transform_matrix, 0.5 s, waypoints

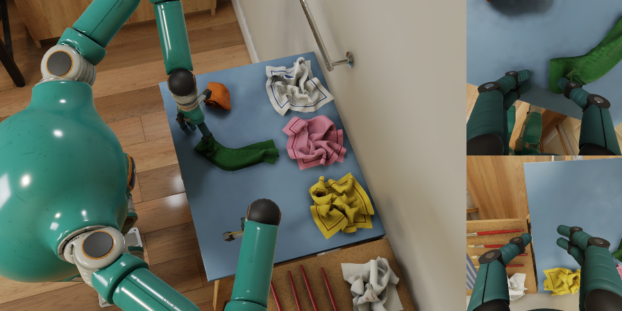R 429 -237 881, -1 0 -100, -1 100 0, 40, tips 0 -29 145, 12 28 147, -12 28 147. L 374 140 793, 11 -18 -98, 50 -84 21, 42, tips 0 30 145, 12 -29 147, -12 -29 147. Base. Camera 228 -532 2180, 15 38 -91, 96 -27 5
right matrix: -1.000 -0.005 -0.008 0.429 -0.005 1.000 0.004 -0.237 0.008 0.004 -1.000 0.881; gripper: 0.040; thumb: 0.000 -0.029 0.145; index: 0.012 0.028 0.147; middle: -0.012 0.028 0.147
left matrix: 0.856 0.504 0.115 0.374 0.517 -0.837 -0.178 0.140 0.006 0.212 -0.977 0.793; gripper: 0.042; thumb: 0.000 0.030 0.145; index: 0.012 -0.029 0.147; middle: -0.012 -0.029 0.147
base: 0.000 0.000 0.000

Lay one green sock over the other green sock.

right matrix: -1.000 -0.005 -0.008 0.429 -0.005 1.000 0.004 -0.237 0.008 0.004 -1.000 0.880; thumb: 0.000 -0.030 0.145; index: 0.012 0.029 0.147
left matrix: 0.856 0.508 0.102 0.389 0.518 -0.839 -0.167 0.115 0.001 0.195 -0.981 0.787
